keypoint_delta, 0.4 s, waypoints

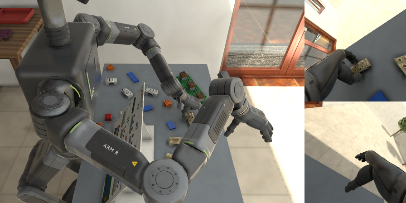R 302 641 533, 0 100 0, 100 0 2, 96, tips 15 -12 123, 21 106 124, 4 106 125, -13 107 122, -28 104 102. L 189 901 848, 0 100 0, -99 0 -14, 43, tips 15 -20 124, 24 -77 125, 6 -78 125, -10 -40 65, -21 -39 59. Base. Camera 1688, 0 69 73, 100 0 0

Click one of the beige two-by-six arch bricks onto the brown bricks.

R500500500500500500500499500 L500504500514500503485500499t500497500i500505500m500505500r500500501l500500501 B500500500
